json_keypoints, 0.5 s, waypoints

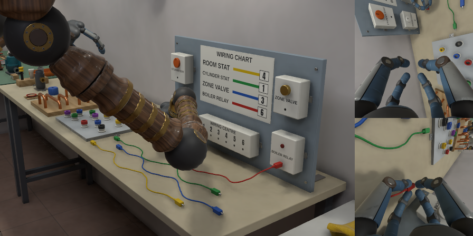R 694 257 65, 16 74 -65, 79 30 53, 19, tips 0 -21 179, 18 0 176, 0 18 176, -22 2 178. L 563 553 349, 72 -23 -65, -65 -53 -54, 38, tips 0 29 179, 29 0 179, 0 -28 179, -29 0 179. Base. Camera -176 -1100 632, 54 78 -30, 82 -57 -1
{"right": {"points": [674.3, 168.2, 143.8, 678.0, 250.9, 54.8, 709.1, 262.7, 75.7], "thumb": [0.0, -20.7, 178.8], "index": [18.2, 0.0, 176.4], "middle": [0.0, 18.2, 176.4], "ring": [-21.5, 1.6, 178.1]}, "left": {"points": [476.7, 579.9, 427.8, 544.5, 537.3, 333.9, 582.2, 568.1, 364.9], "thumb": [0.0, 28.9, 178.5], "index": [28.7, 0.1, 178.8], "middle": [0.2, -28.4, 179.0], "ring": [-29.0, -0.4, 178.9]}, "base": [0.0, 0.0, 0.000]}

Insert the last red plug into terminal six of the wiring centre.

{"right": {"points": [577.9, 42.2, 179.1, 627.6, 109.6, 91.2, 658.1, 102.9, 111.1], "thumb": [0.0, -18.3, 177.8], "index": [17.9, 0.0, 176.2], "middle": [0.0, 17.9, 176.2], "ring": [-17.9, -1.1, 176.4]}, "left": {"points": [476.8, 579.7, 427.4, 544.6, 537.1, 333.5, 582.4, 567.9, 364.6], "thumb": [0.0, 29.1, 177.8], "index": [28.8, 0.2, 178.8], "middle": [-0.1, -28.2, 178.9], "ring": [-29.4, -0.1, 178.4]}}
